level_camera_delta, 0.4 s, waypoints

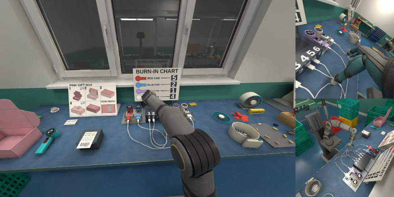R 120 433 492, 4 96 27, 100 -4 -2, 59, tips 13 -10 104, 13 88 104, 5 37 62. Base. Camera 617, 0 53 85, 100 0 0

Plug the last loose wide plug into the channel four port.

R502488479499500500501t500499500i500501500m500500500
